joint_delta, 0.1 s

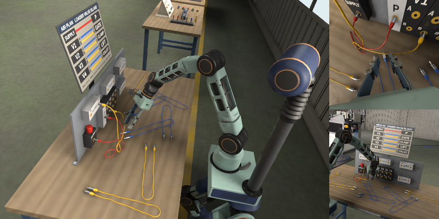R joints 26 26 -6 106 46 45 -101, 550 -149 70, 40 31 -86, 61 -79 0, 33. Torso joints 297. Base. Camera 290 886 955, 6 -81 -59, -98 -15 11

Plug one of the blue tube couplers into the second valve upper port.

R507498498506496503489488 B500500500
